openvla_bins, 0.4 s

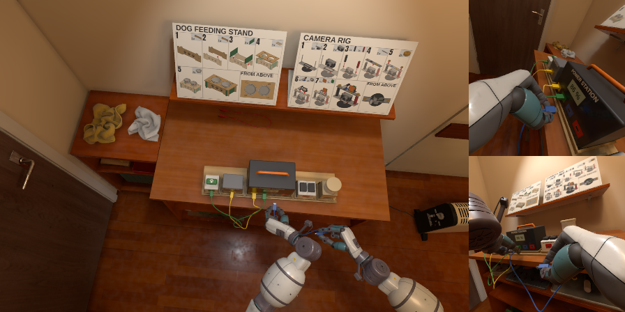R 394 345 1342, -76 -5 65, 3 -100 -6, 0, tips 22 42 153, 24 69 155, 9 56 79. L 184 248 1380, 3 -46 89, 100 0 -4, 3, tips 21 -42 153, 24 -73 155, 9 -56 79. Base. Camera 2181, 1 -38 -93

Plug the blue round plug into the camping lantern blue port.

128 128 128 128 128 128 0 128 128 128 128 128 128 128 128 128 128 111 138 126 130 125 1 128 128 128 128 128 128 128 128 128 128 128 128
